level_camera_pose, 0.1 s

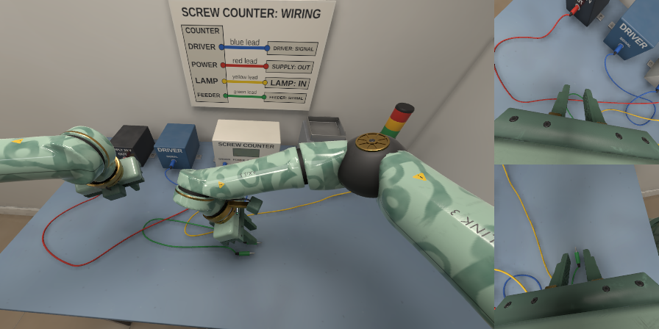R 11 486 230, 50 87 -1, -1 -1 -100, 26. L -301 409 312, -18 91 38, 91 1 41, 27. Base. Head 4 46. Camera 558, 0 72 69, 100 0 0
R503622307550587499499499400026 L425602328482591538591501541027 B500500500 E500500

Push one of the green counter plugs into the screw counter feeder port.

R503624308
